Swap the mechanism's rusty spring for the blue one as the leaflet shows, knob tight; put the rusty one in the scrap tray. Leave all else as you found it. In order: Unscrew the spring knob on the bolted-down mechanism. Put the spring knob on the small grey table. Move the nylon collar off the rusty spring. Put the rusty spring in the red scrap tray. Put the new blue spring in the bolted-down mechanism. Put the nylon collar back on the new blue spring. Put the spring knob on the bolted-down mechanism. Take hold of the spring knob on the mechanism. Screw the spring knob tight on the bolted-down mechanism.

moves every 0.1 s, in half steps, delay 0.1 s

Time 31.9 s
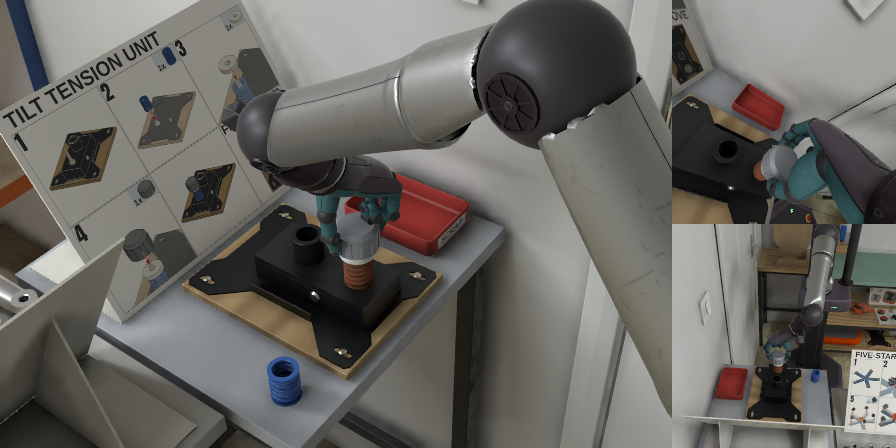C540 R495672453500600500564500577048t517515624i524578626m506578625r490541564l479539558e532574375

R506498500502368500500m500489498r500500497l501501498
R504498500502374500500l501501498
R504500500502386500500r500500497l500501498e611492544
R504500500500398500500l500500498
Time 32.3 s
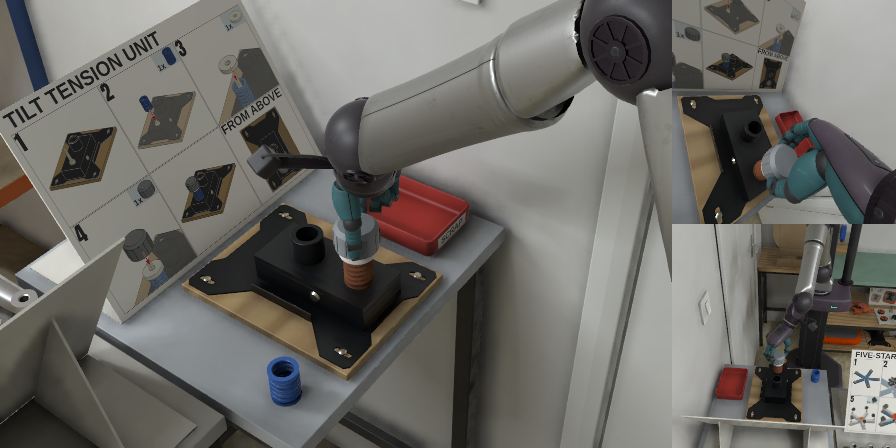C540 R495672453500600499490501599046t517516624i524577625m507577625r490541561l479540555e547566374

R506500500500408502500r500501497l500500498
R504500500500410502500
R504500502500406502500t499521496r500501498l500501498
R504500502500402502500
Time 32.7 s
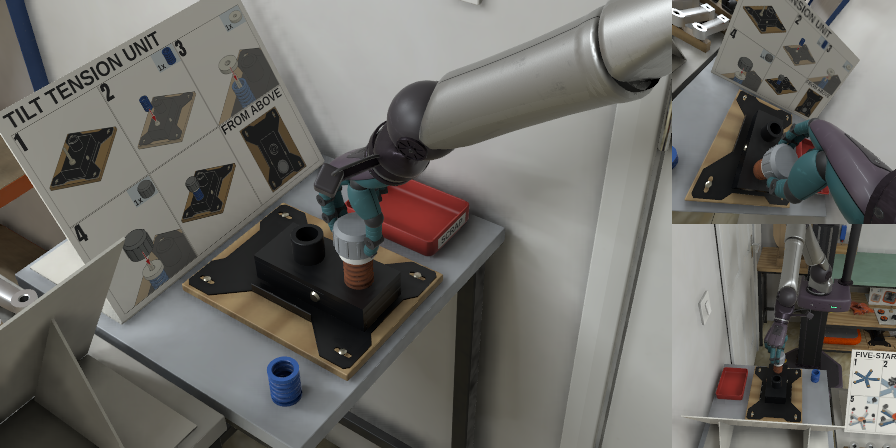C540 R495672453501600500436501577046t517516624i524577625m507578625r490541558l479540553e569570386

R504498502498394502500
R504498502498382502500r500501499l500501499
R504498502498372502500e552682599
R504498502498366502500
